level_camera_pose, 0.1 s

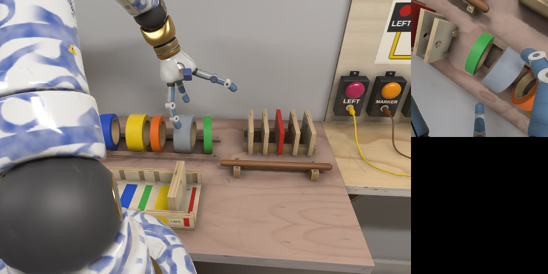R -42 390 691, 34 94 -3, -93 34 11, 142, tips 0 -112 126, 65 37 147, -65 37 147. Base. Camera 527, -2 58 82, 100 4 0
R490597423534594497407534511142t500500500i500500500m500500500 B500500500

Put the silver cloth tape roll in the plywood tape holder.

R489603422534594496407534513142t500501500
